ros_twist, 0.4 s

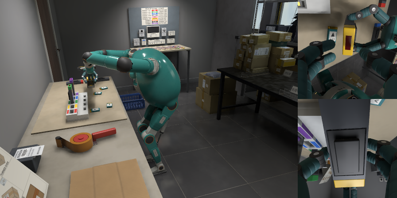R 505 -9 129, 1 69 -73, -100 -3 -4, 51, tips 0 -34 145, 12 34 147, -12 34 146. L 496 77 199, 0 -70 -72, 0 -72 70, 38, tips 0 28 145, 12 -27 147, -12 -27 146. Base. Camera 489 1697 637, -24 -89 -38, -96 28 -3

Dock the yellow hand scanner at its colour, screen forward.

right_twist: {linear: {x: -0.009, y: 0.009, z: -0.003}, angular: {x: 0.05, y: 0.06, z: -0.06}}
right_gripper: {position: 0.037}
right_thumb: {thumb_x: 0.000, thumb_y: 0.000, thumb_z: 0.000}
right_index: {index_x: 0.000, index_y: 0.000, index_z: 0.000}
right_middle: {middle_x: 0.000, middle_y: 0.000, middle_z: 0.000}
left_twist: {linear: {x: -0.001, y: -0.001, z: -0.001}, angular: {x: 0.00, y: 0.00, z: 0.00}}
left_gripper: {position: 0.038}
left_thumb: {thumb_x: 0.000, thumb_y: 0.000, thumb_z: 0.000}
left_index: {index_x: 0.000, index_y: 0.000, index_z: 0.000}
left_middle: {middle_x: 0.000, middle_y: 0.000, middle_z: 0.000}
cmd_vel: {linear: {x: 0.000, y: 0.000}, angular: {z: 0.000}}
